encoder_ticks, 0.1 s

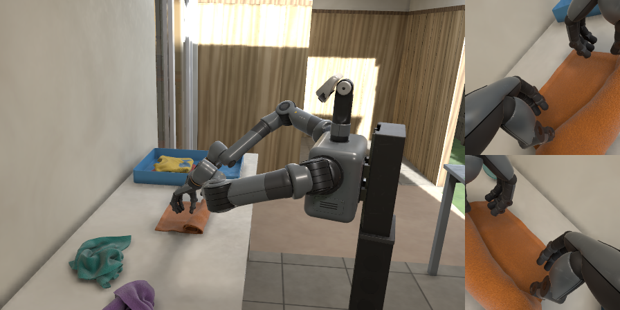R joints 95 58 -116 95 74 -23 45, 672 -153 876, -3 0 -100, 89 45 -3, 31, tips 17 22 124, 26 70 125, 6 70 125, -15 70 121. L joints 68 41 -78 96 42 -66 77, 636 14 873, -4 -1 -100, -100 8 4, 31, tips 17 -23 124, 26 -70 125, 6 -70 125, -15 -71 121. Torso joints 623. Base. Camera -96 1387 1605, 34 -89 -30, -93 -37 3
3124,2707,733,3129,2896,1790,2560,31,17,22,124,26,70,125,6,70,125,-15,70,121,2825,2509,1157,3146,2525,1293,2919,31,17,-23,124,26,-70,125,6,-70,125,-15,-71,121,623,0,0,2048

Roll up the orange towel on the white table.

3104,2749,746,3173,2770,1799,2644,32,17,22,124,26,71,125,6,71,125,-15,71,121,2818,2521,1152,3185,2476,1277,2951,32,17,-23,124,26,-71,125,6,-71,125,-15,-71,121,623,0,0,2048
